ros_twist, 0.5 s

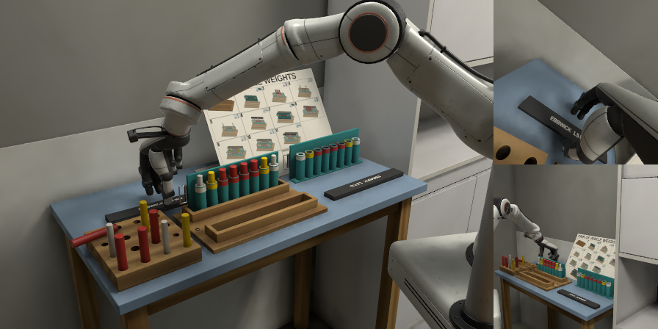R 547 621 843, 0 0 -100, 93 37 0, 62, tips 21 25 177, 34 108 179, 9 108 178, -14 57 94, -30 55 84. Base. Camera -548 593 1357, 91 -16 -38, -18 -98 -1

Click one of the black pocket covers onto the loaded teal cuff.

twist: {linear: {x: 0.001, y: 0.000, z: -0.019}, angular: {x: 0.00, y: 0.00, z: 0.00}}
gripper: {position: 0.055}
thumb: {thumb_x: 0.000, thumb_y: 0.009, thumb_z: 0.000}
index: {index_x: 0.000, index_y: -0.012, index_z: 0.000}
middle: {middle_x: 0.000, middle_y: -0.009, middle_z: 0.000}
ring: {ring_x: 0.000, ring_y: 0.000, ring_z: 0.000}
little: {little_x: 0.000, little_y: 0.000, little_z: 0.000}
cmd_vel: {linear: {x: 0.000, y: 0.000}, angular: {z: 0.000}}
